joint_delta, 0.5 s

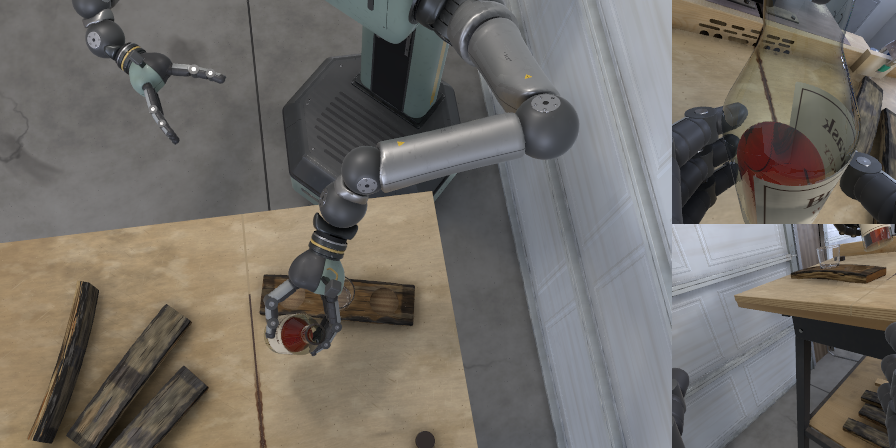R joints 27 49 -13 109 -63 39 146, 486 -111 37, 0 100 -7, 99 -1 -11, 126, tips 0 -75 145, 23 74 147, 0 74 147, -23 74 147. L joints -47 131 53 106 -54 -33 -93, 730 349 131, 86 23 -45, 42 -83 38, 57, tips 0 39 144, 23 -32 146, 0 -36 146, -23 -37 147. Torso joints 555. Camera 865 558 1376, -25 -21 -95, -61 79 -1

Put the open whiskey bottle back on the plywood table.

R523577401529643521555500 L499515519522465501583485t500469491i500517496m500518497r500518497
